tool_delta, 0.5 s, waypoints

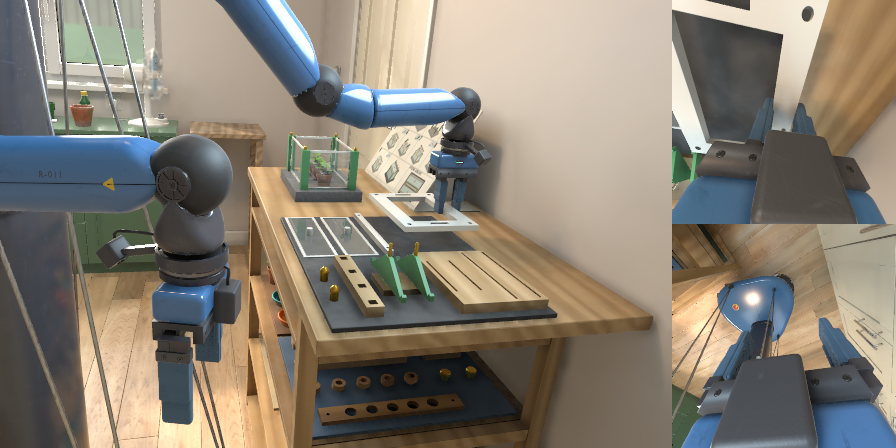R -125 348 466, 0 100 0, -5 0 -100, 94. L 275 325 1100, 0 100 -1, 97 0 25, 30. Base. Camera 393, 3 33 94, 100 -8 0

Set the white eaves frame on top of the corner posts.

R500500500 L660485392500500500471 B500500500
